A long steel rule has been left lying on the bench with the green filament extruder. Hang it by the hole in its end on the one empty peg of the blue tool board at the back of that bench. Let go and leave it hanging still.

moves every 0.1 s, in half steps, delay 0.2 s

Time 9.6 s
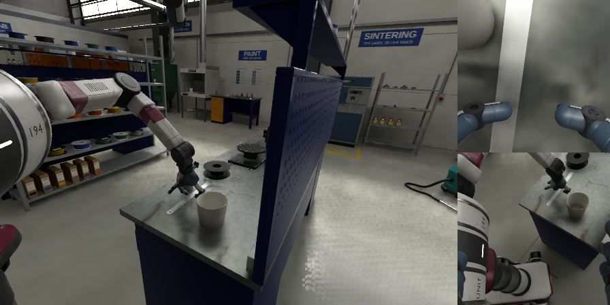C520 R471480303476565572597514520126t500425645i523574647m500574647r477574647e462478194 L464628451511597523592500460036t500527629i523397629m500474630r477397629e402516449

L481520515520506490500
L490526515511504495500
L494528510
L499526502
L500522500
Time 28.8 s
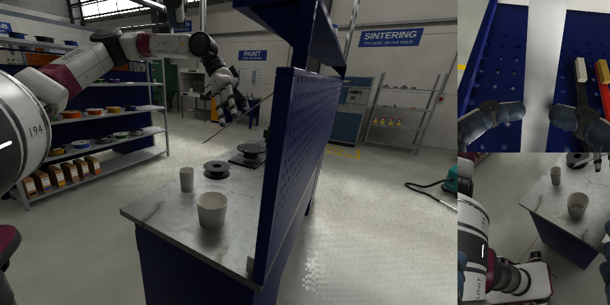C520 R471480303476565572597514520126t500425645i523574647m500574647r477574647e462478194 L513527403555578469550500587019t500522629i523413641m500485632r477412640e404482438

L521524486485500475500
L527524484484500471500
L532528481481500468500
L537526477480500466500
L541522476480500466500
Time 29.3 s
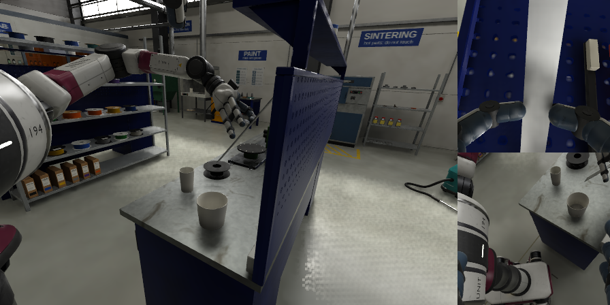C520 R471480303476565572597514520126t500425645i523574647m500574647r477574647e462478194 L519533399570558459550500586019t500522629i523413641m500485632r477412640e402491443

L543520474480500466500
L545518473480500466500
L543514474481500468500
L539512477481500470500
L536510480484500471500
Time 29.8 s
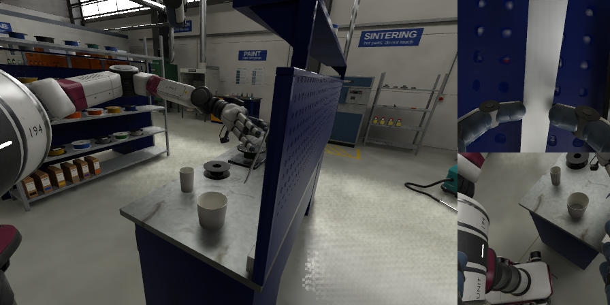C520 R471480303476566572597514520126t500425645i523574647m500574647r477574647e462478194 L531538392583528452550500586019t500522629i523413641m500485632r477412640e407508446

L527508486487500476500
L520504490489500482500
L512502492492500488500
L505502496t500491496m500516489
hold
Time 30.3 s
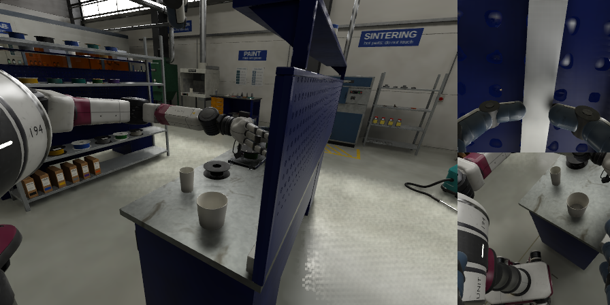C520 R471480303476566572597514520126t500425645i523574647m500574647r477574647e462478194 L538539388586505450550500586019t500522629i523413641m500485632r477412640e413534445

hold
hold
Lt500495497i500499499m500508496
Lt500500499i500499500m500500501
Lt500501500m500498501
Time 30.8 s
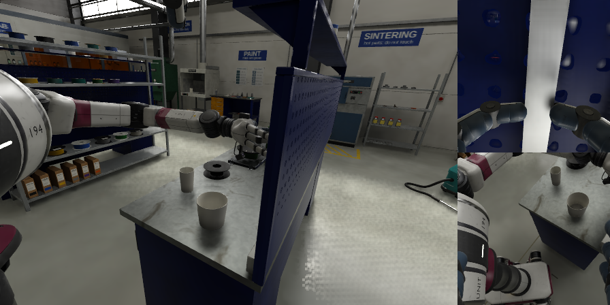C520 R471480303476565572597514520126t500425645i523574647m500574647r477574647e462478194 L539539388586503450550500587019t500523630i523413641m500487630r477412640e414538445

Lt500503500i500499499m500496501
Lt500504500i500498499m500494500r500499499
Lt500507500i500491494m500488500r500493495
Lt500504499i500489492m500490499r500489492
Lt500502499i500490492r500489492
